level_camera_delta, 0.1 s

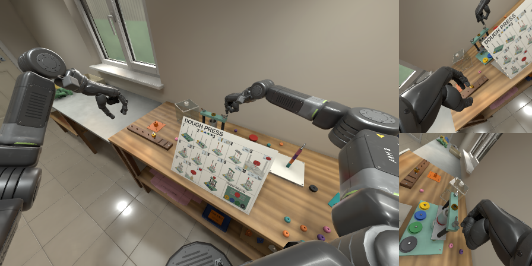R 154 406 608, -11 98 14, -62 -18 76, 0, tips 21 44 80, 17 48 125, 6 43 74, -10 40 66, -22 38 60. L -323 299 442, 0 100 0, -64 0 -77, 27, tips 15 -26 125, 24 -68 125, 6 -68 125, -10 -40 66, -21 -39 59. Base. Head -15 42. Camera 637, 0 68 74, 100 0 0

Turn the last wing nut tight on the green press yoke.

R480496493500500500500t500500499i500500500m500501500r500500500l500500500 L500500500500500500499t500500500i500500500m500500500r500500500l500500499
